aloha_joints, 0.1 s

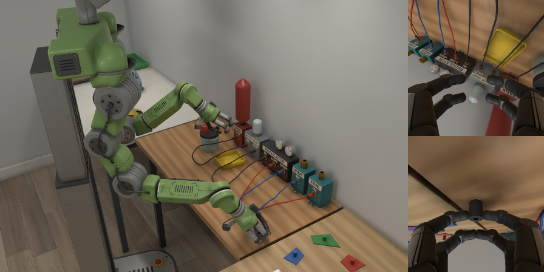R joints 27 -25 35 82 32 -66 -95, 503 -350 27, 61 -8 -79, 13 99 0, 19, tips 19 -17 131, 18 18 130, -18 6 130, -18 -6 130. L joints -10 -13 17 122 148 103 98, 513 120 192, 64 -11 -76, -34 84 -41, 33, tips 18 25 131, 18 -24 131, -18 -25 131, -18 25 131. Torso joints 737. Base. Camera 68 -1335 1061, 20 84 -51, 97 -26 -5
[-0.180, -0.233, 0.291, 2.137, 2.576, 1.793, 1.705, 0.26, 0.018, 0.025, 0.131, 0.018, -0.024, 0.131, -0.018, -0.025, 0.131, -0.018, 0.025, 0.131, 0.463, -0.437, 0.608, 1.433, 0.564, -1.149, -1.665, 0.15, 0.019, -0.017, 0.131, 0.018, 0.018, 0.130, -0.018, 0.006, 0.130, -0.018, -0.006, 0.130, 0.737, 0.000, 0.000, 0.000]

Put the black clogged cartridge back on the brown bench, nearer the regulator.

[-0.179, -0.234, 0.291, 2.138, 2.577, 1.793, 1.704, 0.27, 0.018, 0.025, 0.131, 0.018, -0.024, 0.131, -0.018, -0.025, 0.131, -0.018, 0.025, 0.131, 0.464, -0.446, 0.620, 1.445, 0.568, -1.168, -1.655, 0.02, 0.019, -0.011, 0.127, 0.018, 0.009, 0.126, -0.018, -0.002, 0.125, -0.018, 0.003, 0.125, 0.738, 0.000, 0.000, 0.000]
